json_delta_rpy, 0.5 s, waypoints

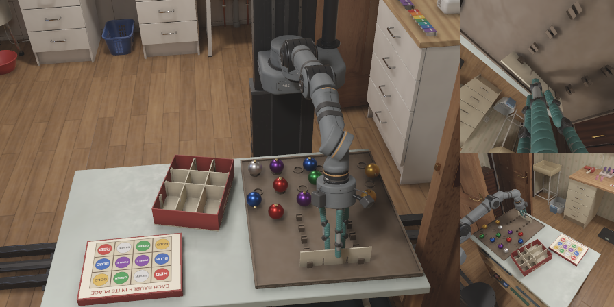R 820 12 70, 30 0 -95, -95 1 -30, 31. Base. Camera 1797 -290 1164, -79 3 -61, 7 100 -4

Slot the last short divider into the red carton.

{"arm": {"position": {"x": -0.2, "y": 0.0, "z": 0.1}, "grip": 0.06}}
